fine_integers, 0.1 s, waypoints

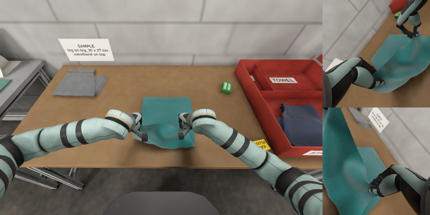R 440 -97 894, 0 0 -100, 95 32 0, 0, tips 13 30 105, 18 42 106, 3 41 106. L 402 95 945, 0 0 -100, -98 17 0, 0, tips 14 -30 105, 18 -43 106, 4 -37 104. Base. Head 0 49. Camera 91 0 1466, 63 0 -78, 0 -100 0
43979,-9680,89391,18355,25465,-1,0,1339,3039,10520,1794,4232,10557,308,4094,10571,40235,9501,94500,-20198,24055,-69,0,1416,-3041,10540,1812,-4325,10584,354,-3698,10439,0,0,0,11,8484

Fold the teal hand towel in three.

43371,-10212,89873,17706,25934,-7,0,1918,7218,7854,1436,1444,8828,479,2670,9633,40156,9354,94593,-20215,24085,51,32,1939,-7271,7853,1435,-1586,8961,490,-2611,9630,2,-97,-1,34,8471
